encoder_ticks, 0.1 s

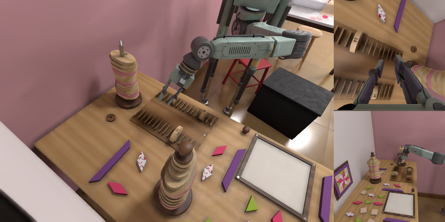R joints -39 106 89 99 -96 -59 104, 814 -190 149, 37 -34 -87, 14 -90 41, 28. Torso joints 593. Base. Camera 1310 16 695, -61 -24 -76, -43 90 6
1606,3258,3066,3180,955,1371,3232,28,593,0,0,2048

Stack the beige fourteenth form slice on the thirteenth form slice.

1672,3235,3087,3004,869,1219,3484,28,593,0,0,2048
